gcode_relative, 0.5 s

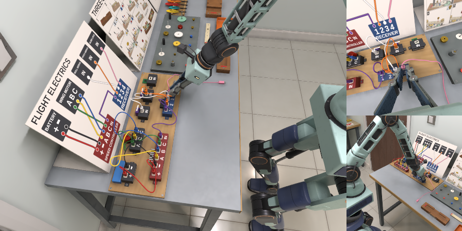R 564 -132 55, 54 -1 -84, 0 -100 0, 11. Base. Camera 478 473 764, 8 -57 -82, -99 -13 -1

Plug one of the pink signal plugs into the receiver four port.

G91 G1 X0.6 Y0.0 Z-0.2 A0.0 B0.0 C0.0 S25.9
